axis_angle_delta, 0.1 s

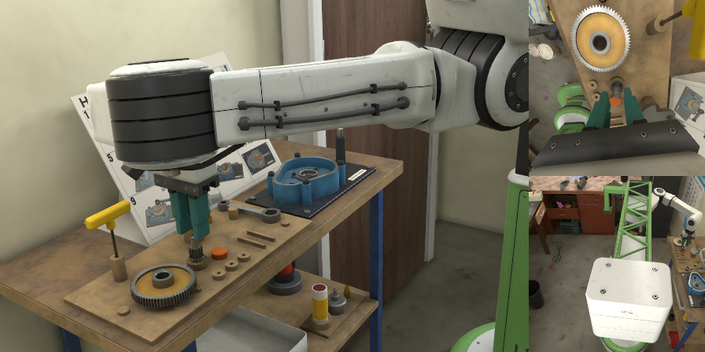R 466 -404 941, 0 0 -100, 12 -99 0, 27. Base. Camera 983 283 1376, -65 -65 -38, -68 73 -7

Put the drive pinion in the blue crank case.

position: 0.0 0.0 -1.5; rotation: 0.13 -0.96 -0.24 0.1
base: 0.0 0.0 0.0
